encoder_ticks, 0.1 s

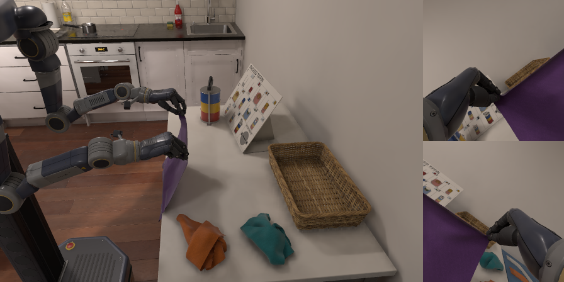R joints 33 4 -34 105 25 -29 -22, 575 -147 1072, 69 16 -71, 69 16 71, 0, tips 15 42 126, 24 48 125, 6 49 127, -10 43 56, -22 42 51. L joints -11 3 9 106 22 -29 -21, 571 134 1071, 69 -15 -71, -69 16 -70, 0, tips 15 -40 125, 24 -48 125, 4 -49 126, -10 -43 56, -22 -41 51. Torso joints 703. Base. Camera 604 -872 1604, 7 83 -55, 100 -8 0
2419,2098,1662,3247,2335,1717,1801,0,15,42,126,24,48,125,6,49,127,-10,43,56,-22,42,51,1926,2082,2146,3254,2295,1716,1807,0,15,-40,125,24,-48,125,4,-49,126,-10,-43,56,-22,-41,51,703,0,0,2048

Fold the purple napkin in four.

2408,2127,1662,3213,2330,1731,1821,0,17,68,115,20,37,120,5,37,120,-10,43,56,-22,42,51,1935,2105,2145,3219,2331,1726,1767,0,18,-64,115,21,-39,121,5,-38,120,-10,-43,56,-21,-41,51,703,0,0,2048
